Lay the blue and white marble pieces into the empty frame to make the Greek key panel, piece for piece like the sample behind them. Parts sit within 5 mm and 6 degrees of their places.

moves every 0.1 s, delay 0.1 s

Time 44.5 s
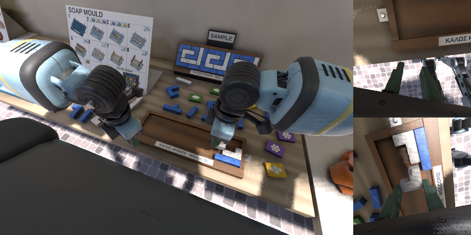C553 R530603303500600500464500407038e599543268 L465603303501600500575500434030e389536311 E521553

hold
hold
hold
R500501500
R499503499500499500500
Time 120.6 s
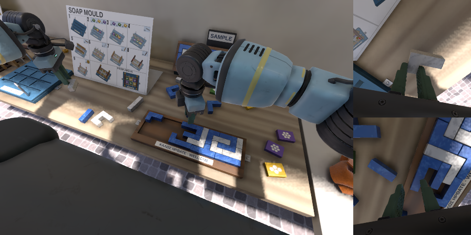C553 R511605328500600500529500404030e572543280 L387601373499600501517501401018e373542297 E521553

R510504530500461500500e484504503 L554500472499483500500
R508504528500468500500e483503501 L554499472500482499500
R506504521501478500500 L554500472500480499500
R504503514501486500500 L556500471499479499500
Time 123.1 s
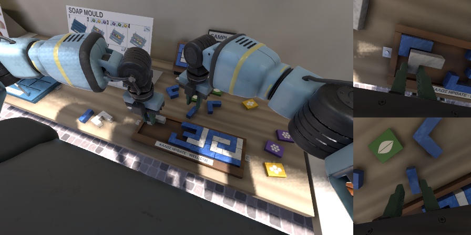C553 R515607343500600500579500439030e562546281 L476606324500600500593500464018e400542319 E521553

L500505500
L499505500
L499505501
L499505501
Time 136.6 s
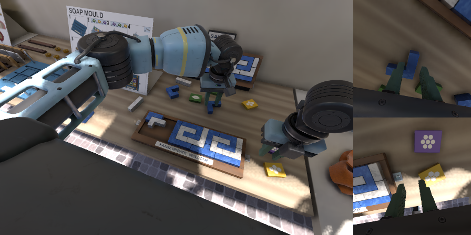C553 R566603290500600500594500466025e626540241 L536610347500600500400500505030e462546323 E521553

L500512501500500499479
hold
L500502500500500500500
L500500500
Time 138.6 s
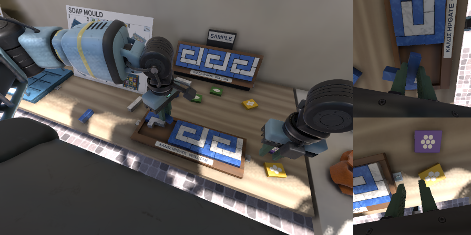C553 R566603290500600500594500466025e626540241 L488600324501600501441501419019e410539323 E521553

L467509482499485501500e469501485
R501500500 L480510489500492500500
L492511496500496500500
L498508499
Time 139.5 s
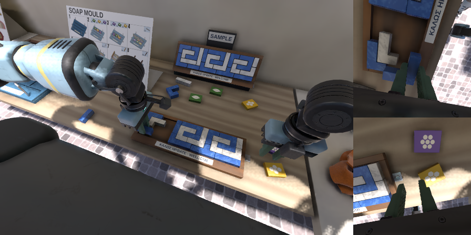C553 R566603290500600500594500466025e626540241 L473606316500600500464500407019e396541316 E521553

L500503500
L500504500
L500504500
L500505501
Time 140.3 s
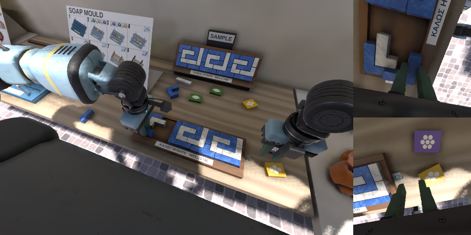C553 R566603290500600500594500466025e626540241 L473610316500600500464500407019e396543317 E521553

L500505500
L500505500
hold
hold
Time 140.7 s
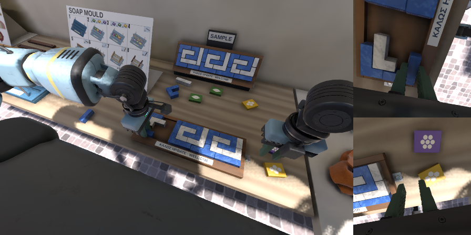C553 R566603290500600500594500466025e626540241 L473612316501600500464500407019e396544317 E521553

hold
L500500500500500500510
L500500500500500500507
hold
hold
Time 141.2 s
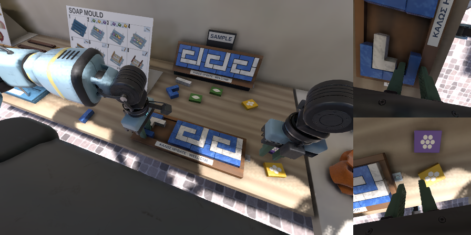C553 R566603290500600500594500466025e626540241 L473612316501600500464501407025e396544317 E521553

L500496500
L500490500
L498484506500501500500
L494482515500502500500
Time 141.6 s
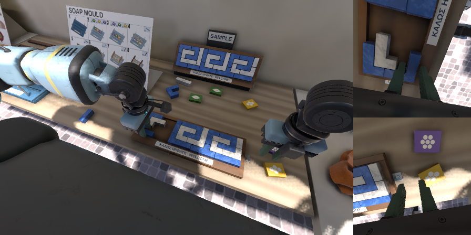C553 R566603290500600500594500466025e626540241 L473609316500600500463500407025e396544317 E521553

L488485527500504500540
L482492540500505500540
L480497548500507500540e493496495
L479500551500508501540
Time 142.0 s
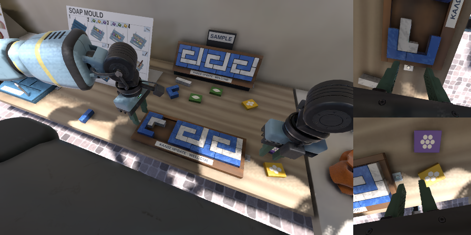C553 R566603290500600500594500466025e626540241 L467604330501600500458500409054e392541314 E521553

L480502547500507501529
L482504541500505500500
L487504531501504500500
L492503520
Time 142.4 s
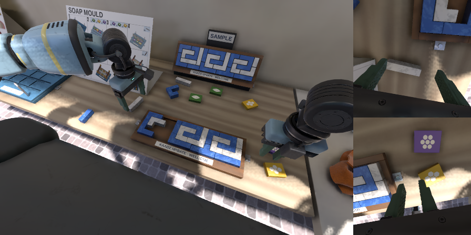C553 R566603290500600500594500466025e626540241 L459605349500600499449500414090e391541313 E521553

L496502511
hold
hold
hold
hold
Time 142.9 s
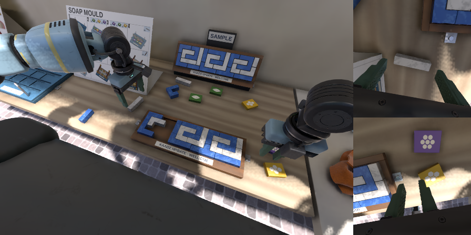C553 R566603290500600500594500466025e626540241 L458606353500600500448500414090e392542314 E521553

L498505501
L496510501500501500500
L496514501
L497515501
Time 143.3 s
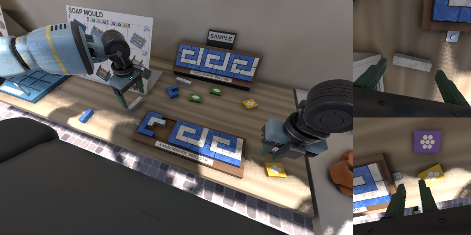C553 R566603290500600500594500466025e626540241 L457608354500600500448500415090e391542314 E521553

L499514500
L500510500500500500478
L500506500
hold
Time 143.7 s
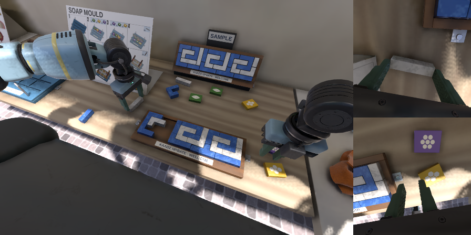C553 R566603290500600500594500466025e626540241 L456613354500600500448500415079e391544314 E521553

hold
L500501500
L500493500
L501484499
L504475497e500488500
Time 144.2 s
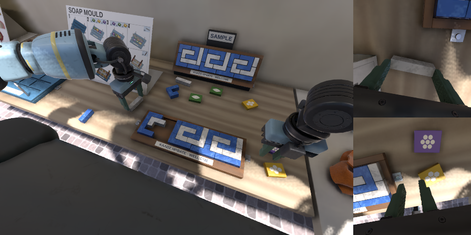C553 R566603290500600500594500466025e626540241 L456611354500600500447500415078e391544313 E521553

L510473492500499500500
L523477481500497500500
L535484470499495500500
L542491465499494500500
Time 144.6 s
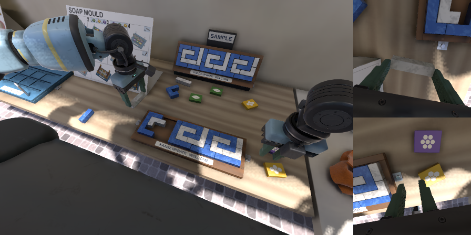C553 R566603290500600500594500466025e626540241 L463602348500600500450500413078e393540314 E521553

L546496462500493500500e528495515
L546501461500493500500e534496516
L546502461500494500500e536498515
L541505465499495500500e535501513
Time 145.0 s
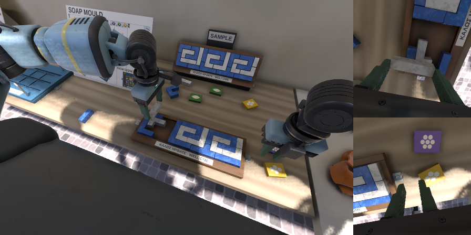C553 R566603290500600500594500466025e626540241 L482600331499600500459500409078e404538320 E521553

L533508472499496499500e532503510
L519512483
L508510493
L502506498
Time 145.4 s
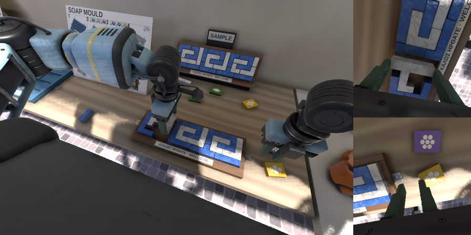C553 R566602290500600500594500466025e626540241 L494604321500600500463500407078e417539325 E521553

hold
hold
hold
L499500501
L499500502
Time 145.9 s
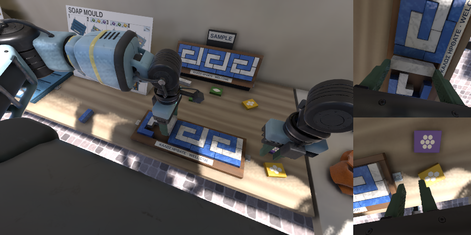C553 R566602290500600500594500466025e626540241 L495605321500600500463500407078e418540325 E521553

L499501502
L500503501
L500505500
L500506499
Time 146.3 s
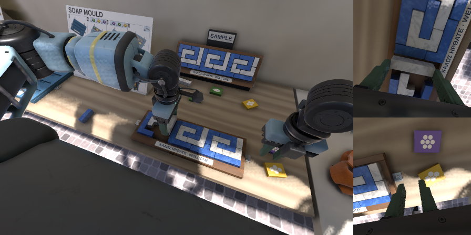C553 R566602290500600500594500466025e626540241 L494606321500600500463500407078e417541325 E521553

L501506499
L501506500
L501505500
L500505500
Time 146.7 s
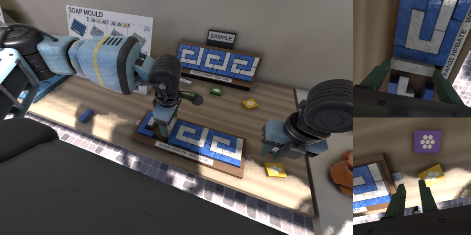C553 R566602290500600500594500466025e626540241 L495609321500600500463500407078e418542325 E521553

L500506500
L500506500
L500504500
hold
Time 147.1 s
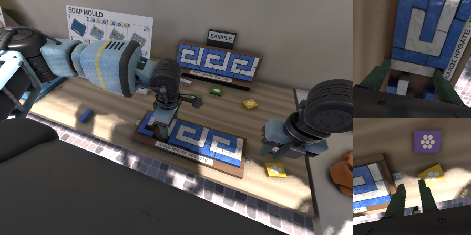C553 R566602290500600500594500466025e626540241 L495611321500600499463500407078e418543325 E521553

hold
L500501500500499501510
L500501500500499501507
L500501500500500500500
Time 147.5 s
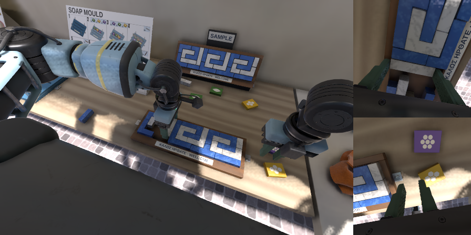C553 R566602290500600500594500466025e626540241 L495611321499600500464500407088e418544325 E521553

hold
L500496500
L500489500
L500485506500498500500
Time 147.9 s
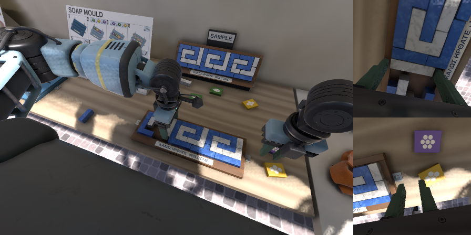C553 R566602290500600500594500466025e626540241 L495610321500600500464500407085e418543325 E521553

L501484516500494500500
L502488530500488500485
L503491544500482500500e506494501
L503496552500477500500e510496502
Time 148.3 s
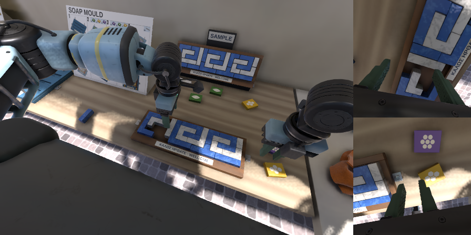C553 R566602290500600500594500466025e626540241 L495604330500600500476500403073e418541325 E521553

L503498556500473500500e515499503
L503501556500472500500
L503501555501473500500
L503503550501478500500
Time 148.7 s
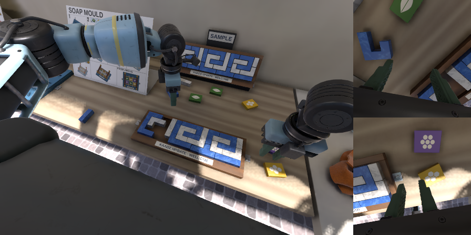C553 R566603290500600500594500466025e626540241 L497604351500600499510499401070e424540326 E521553

L503504543501483500500
L502505532501489500500
L501504521501494500500
L501502511501497500500
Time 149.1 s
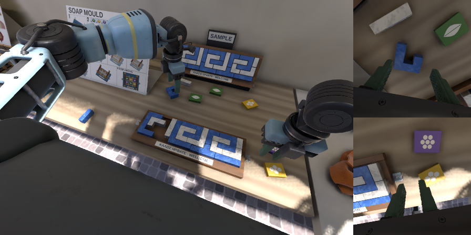C553 R566603290500600500594500466025e626540241 L498605371500600499537500407070e434542327 E521553

L500500505
L500500501
hold
hold
L499505498
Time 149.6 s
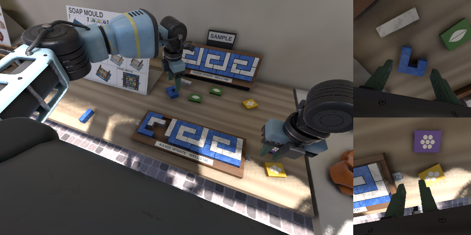C553 R566603290500600500594500466025e626540241 L498606373500600500539500408070e436543327 E521553

L497510497
L497515497
L497516498
L498515498
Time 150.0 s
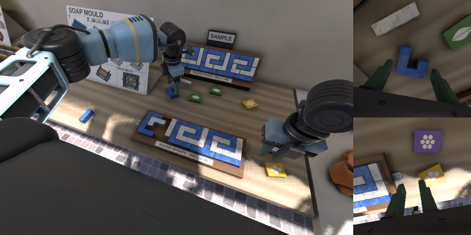C553 R566603290500600500594500466025e626540241 L497610372500600500538500408070e435545327 E521553

L499511499500500500478
L500506500
hold
hold
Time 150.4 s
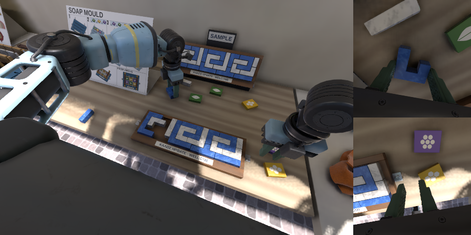C553 R566603290500600500594500466025e626540241 L497614371500600500539500408059e435547327 E521553

L500499500
L500492500
L500482499500499500500
L499474495500490500500
L498472489500480500500
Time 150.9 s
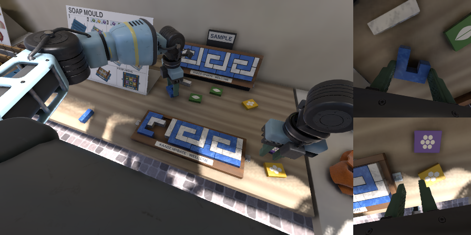C553 R566603290500600500594500466025e626540241 L497612371500600500539500408059e434545327 E521553

L497478480500469499500e484485499
L496486473500461499500e480487498
L495492470500457500500
L495495471499457500500
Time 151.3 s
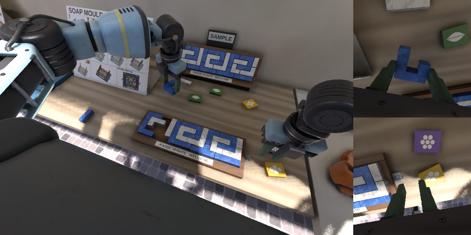C553 R566603290500600500594500466025e626540241 L496602365500600501568500427059e427539327 E521553

L496497473499456500500
L496499474499456500500
L496500474500457500500
L495499474500457499500
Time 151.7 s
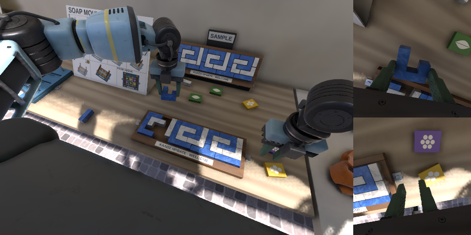C553 R566603290500600500594500466025e626540241 L493600351500600500600500491059e421538326 E521553

L496500474500456499500e489496497
L496501473499456500500e490494497
L495502471499456500500
L495503470499458500500
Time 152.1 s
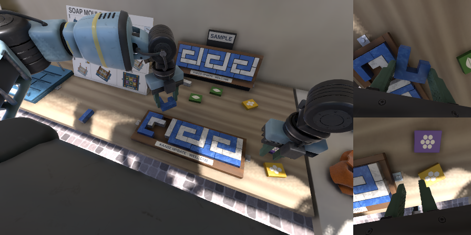C553 R566603290500600500594500466025e626540241 L491600340500600501585500553059e416537324 E521553

L495505471500464500500
L496507474500470500500
L497509484499481500500
L499510493499490500500
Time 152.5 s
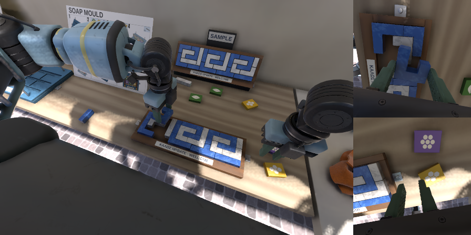C553 R566603290500600500594500466025e626540241 L489603328500600501545499589059e412538323 E521553

L500507498
hold
hold
L500500500500500499500
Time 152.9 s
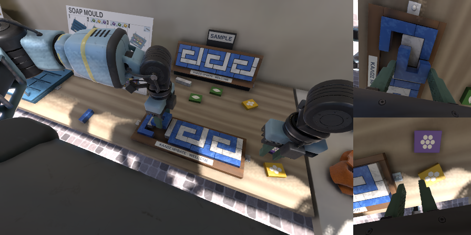C553 R566603290500600500594500466025e626540241 L489606326500600500537500593059e412539323 E521553

L500500500499500497500
L501501500499500495500
L501503500
L500505500
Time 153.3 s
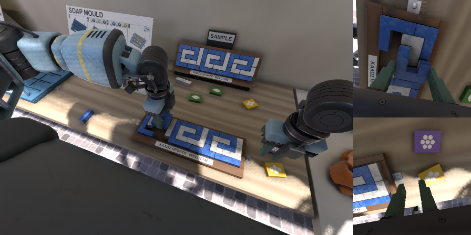C553 R566603290500600500594500466025e626540241 L489606326504600499537499593059e410540323 E521553

L500506500499500500500
L500506500
L500506500
L500505500
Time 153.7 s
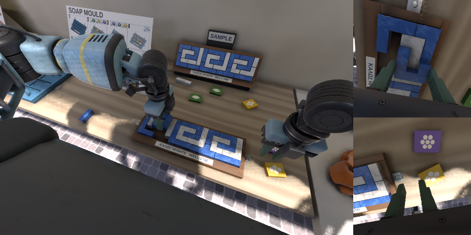C553 R566603290500600500594500466025e626540241 L489609326505600498537500593059e410542323 E521553

L500505500
L500505500e500499500
L500506500e500499500
L500505500
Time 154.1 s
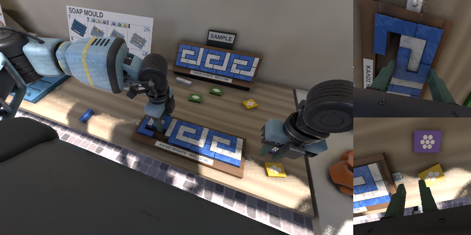C553 R566603290500600500594500466025e626540241 L489611326505600498537500593059e410543323 E521553

hold
hold
L500500500
hold
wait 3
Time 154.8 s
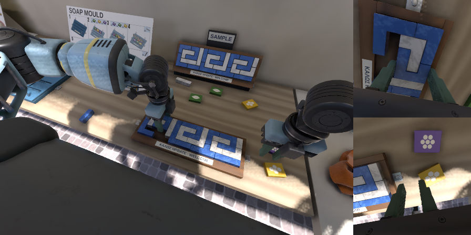C553 R566603290500600500594500466025e626540241 L489612326504600498537500593059e410543323 E521553

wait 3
L500500500500500500510
L500500500500500500507
hold
hold
L500499500
